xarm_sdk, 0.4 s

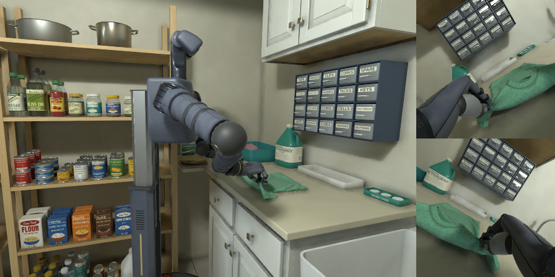R 421 -67 966, 47 35 -81, 78 27 57, 0, tips 15 42 125, 21 50 125, 2 50 127, -13 47 122, -28 49 109. L 344 149 968, 57 9 -82, -78 -27 -57, 0, tips 15 -39 125, 20 -51 126, 5 -50 125, -12 -47 122, -28 -49 109. Base. Camera 288 -1078 1286, -9 99 -13, 100 10 1
right.set_servo_cartesian([420.7, -66.6, 966.4, 144.7, -8.3, 114.9])
right.set_gripper_position(0)
right.move_thumb(14.7, 41.9, 125.2)
right.move_index(21.3, 49.6, 125.4)
right.move_middle(2.3, 49.8, 126.9)
right.move_ring(-12.7, 47.3, 121.8)
right.move_little(-27.7, 48.9, 108.9)
left.set_servo_cartesian([343.5, 149.2, 967.9, -145.1, -4.8, -74.4])
left.set_gripper_position(0)
left.move_thumb(15.0, -39.0, 125.4)
left.move_index(20.4, -51.1, 125.8)
left.move_middle(4.5, -50.3, 125.4)
left.move_ring(-12.3, -46.9, 121.6)
left.move_little(-27.8, -48.9, 109.4)
base.move(0.0, 0.0, 0.0)

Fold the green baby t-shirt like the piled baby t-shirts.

right.set_servo_cartesian([397.1, -74.4, 945.1, 147.6, -8.8, 114.4])
right.move_thumb(16.3, 59.2, 118.8)
right.move_index(20.2, 41.8, 122.8)
right.move_middle(4.1, 42.0, 122.9)
left.set_servo_cartesian([319.7, 140.2, 946.9, -148.1, -5.3, -73.7])
left.move_thumb(16.6, -57.8, 118.6)
left.move_index(19.7, -40.6, 122.1)
left.move_middle(4.7, -46.2, 123.2)
left.move_ring(-12.3, -47.3, 121.5)
